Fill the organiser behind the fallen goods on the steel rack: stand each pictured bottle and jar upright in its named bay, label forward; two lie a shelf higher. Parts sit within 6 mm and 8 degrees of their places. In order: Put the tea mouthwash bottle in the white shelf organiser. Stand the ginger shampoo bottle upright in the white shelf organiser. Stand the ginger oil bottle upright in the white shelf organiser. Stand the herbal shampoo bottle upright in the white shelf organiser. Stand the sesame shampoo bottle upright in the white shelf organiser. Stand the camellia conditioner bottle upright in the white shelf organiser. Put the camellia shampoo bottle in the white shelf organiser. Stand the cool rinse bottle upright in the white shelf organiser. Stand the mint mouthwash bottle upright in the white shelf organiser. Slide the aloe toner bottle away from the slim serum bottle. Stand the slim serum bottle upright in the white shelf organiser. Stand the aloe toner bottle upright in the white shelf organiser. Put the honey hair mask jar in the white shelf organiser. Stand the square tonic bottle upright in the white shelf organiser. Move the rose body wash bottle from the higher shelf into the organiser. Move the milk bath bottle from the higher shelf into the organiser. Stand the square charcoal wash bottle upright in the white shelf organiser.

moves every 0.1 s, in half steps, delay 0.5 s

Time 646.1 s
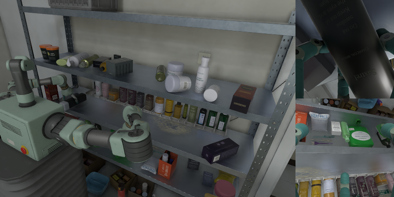C527 R485671456491592537427468561118t500433647i558533647m442534647e500605365 L345689599514593534588504453058t500557646i521483644m479484643e281634535

L507484386500578500500
L507484384501578503500
L508486382500578504500
L506486381500578504500
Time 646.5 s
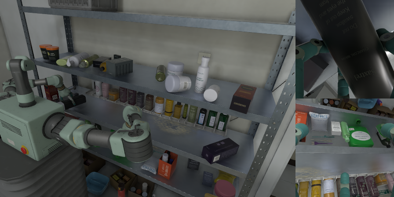C527 R484671456491592537427468561118t500433647i558533647m442534647e500605365 L345687588524592530573503432058t500557646i521483644m479484643e273634531

L507486379501578507500
L503486378503576508500t500457489i497527492m507527491e495488496
L503486380505576509500
L498486386506572507500
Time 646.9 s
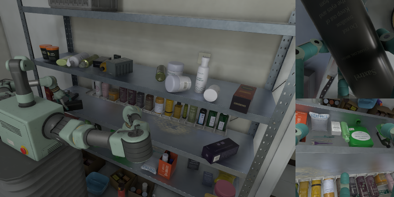C527 R484671456491592537427468561118t500433647i558533647m442534647e500605365 L346685568534593516533504406058t500557646i521483644m479484643e264633524

L495486398506566507500
L494488422505550504500
L494490448503534503500
hold
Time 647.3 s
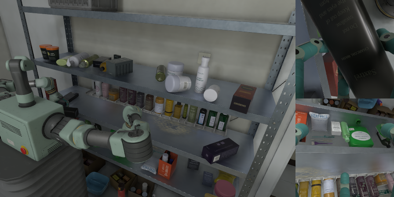C527 R484671456491592537427468561118t500433647i558533647m442534647e500605365 L348684547534594502486507401058t500558646i522484644m480484643e261632522

L498494490m505527491
L499494497
L499494497497500501500
hold
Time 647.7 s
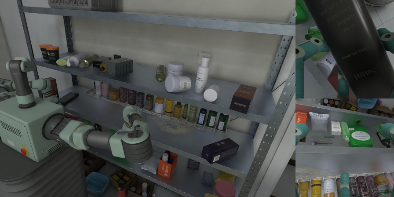C527 R485671456491592537427468561118t500433647i558533647m442534647e500606365 L347683528529596493447510416058t500559646i523485644m481484643e261631521

hold
hold
B507501500
B520502500
